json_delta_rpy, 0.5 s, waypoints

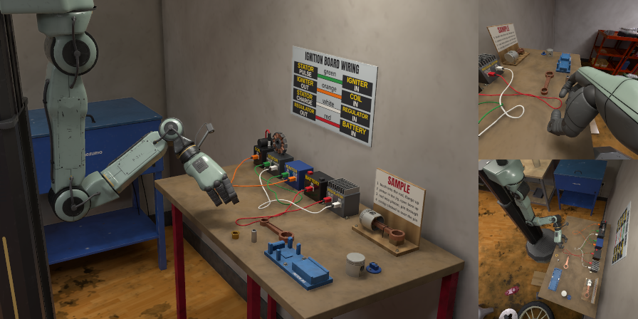R 486 -31 58, 52 6 -85, 17 -99 3, 20, tips 22 29 129, 22 84 131, 8 52 89, -13 48 80. Base. Camera 217 -1505 734, 18 92 -35, 98 -19 0

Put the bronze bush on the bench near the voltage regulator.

{"arm": {"position": {"x": -33.5, "y": -122.5, "z": -23.8}, "rotation": {"roll": 0.3, "pitch": 9.7, "yaw": -4.1}, "thumb": {"thumb_x": 0.0, "thumb_y": 0.3, "thumb_z": 0.0}, "index": {"index_x": -0.1, "index_y": 0.0, "index_z": -0.1}, "middle": {"middle_x": 0.0, "middle_y": 0.1, "middle_z": 0.0}, "ring": {"ring_x": 0.0, "ring_y": 0.4, "ring_z": 0.1}}, "base": {"forward": 0.1, "left": 0.0, "turn_left": 0.0}}
